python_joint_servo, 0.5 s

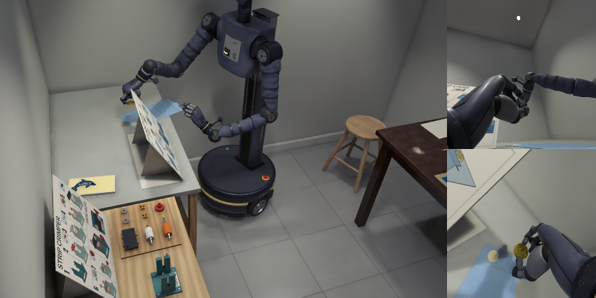R joints 36 13 -25 94 3 -85 28, 647 -175 112, 11 -7 -99, 99 -9 12, 19, tips 17 23 107, 17 69 108, 6 45 65, -10 42 58, -22 41 52. L joints -1 12 -29 81 -17 63 56, 420 -13 90, 33 -94 7, -23 -15 -96, 7, tips 15 -31 124, 15 -63 126, 6 -43 74, -10 -40 66, -21 -39 59. Torso joints 698. Base. Camera 1489 1488 1257, -53 -58 -62, -76 64 5
right.servo_j([0.637, 0.231, -0.434, 1.637, 0.052, -1.477, 0.484])
right.gripper.move(0.019)
right.move_thumb(0.017, 0.023, 0.107)
right.move_index(0.017, 0.069, 0.108)
right.move_middle(0.006, 0.045, 0.065)
right.move_ring(-0.010, 0.042, 0.058)
right.move_little(-0.022, 0.041, 0.052)
left.servo_j([-0.017, 0.215, -0.499, 1.415, -0.297, 1.094, 0.977])
left.gripper.move(0.007)
left.move_thumb(0.015, -0.031, 0.124)
left.move_index(0.015, -0.063, 0.126)
left.move_middle(0.006, -0.043, 0.074)
left.move_ring(-0.010, -0.040, 0.066)
left.move_little(-0.021, -0.039, 0.059)
torso.move(0.698)
base.move(0.000, 0.000, 0.000)

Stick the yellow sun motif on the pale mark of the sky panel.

right.servo_j([0.609, 0.201, -0.435, 1.423, 0.196, -1.290, 0.369])
right.gripper.move(0.004)
right.move_thumb(0.017, 0.025, 0.105)
right.move_index(0.018, 0.065, 0.106)
right.move_little(-0.021, 0.041, 0.052)
left.servo_j([0.226, 0.100, -0.690, 0.889, -0.426, 1.514, 0.909])
left.gripper.move(0.008)
left.move_thumb(0.015, -0.030, 0.125)
left.move_index(0.016, -0.064, 0.126)
left.move_ring(-0.010, -0.041, 0.067)
left.move_little(-0.021, -0.038, 0.059)
base.move(0.000, 0.000, -0.001)
